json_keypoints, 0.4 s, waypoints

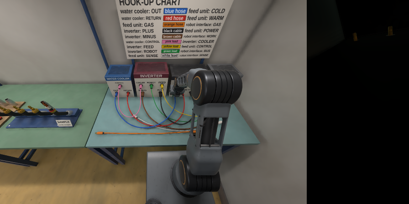R 572 -16 65, 39 -1 -92, -1 -100 0, 14. Base. Camera 18 164 628, 65 -2 -76, -3 -100 0
{"arm": {"points": [525.5, -15.5, 175.6, 572.0, 1.1, 64.9, 571.5, -33.3, 64.9]}, "base": [0.0, 0.0, 0.000]}

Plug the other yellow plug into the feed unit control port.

{"arm": {"points": [520.6, -16.3, 177.9, 568.2, 7.2, 67.6, 567.5, -41.2, 67.6]}, "base": [0.3, 0.0, 0.000]}
